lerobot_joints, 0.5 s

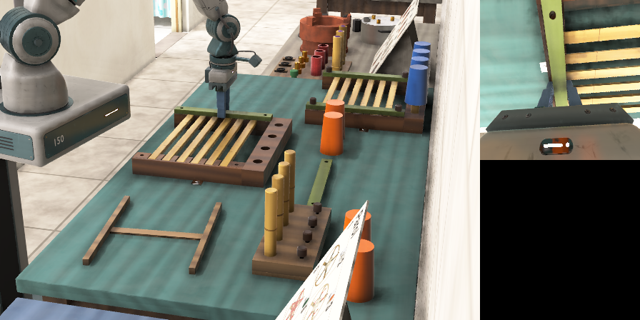R joints -57 43 -2 109 3 28 40, 334 398 834, -1 0 -100, 22 -98 0, 25. Torso joints 542. Base. Camera 1252 -1343 1542, -41 82 -40, 89 45 0
{"j1.pos": -56.8, "j2.pos": 42.7, "j3.pos": -1.9, "j4.pos": 109.3, "j5.pos": 3.3, "j6.pos": 28.3, "j7.pos": 39.9, "grip.pos": 23, "t1.pos": 542.2, "forward.pos": 0.0, "left.pos": 0.0, "turn_left.pos": 0.0}

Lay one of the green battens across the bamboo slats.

{"j1.pos": -57.2, "j2.pos": 42.7, "j3.pos": -2.3, "j4.pos": 109.1, "j5.pos": 3.2, "j6.pos": 28.6, "j7.pos": 40.4, "grip.pos": 37, "t1.pos": 542.2, "forward.pos": -0.1, "left.pos": 0.0, "turn_left.pos": 0.0}
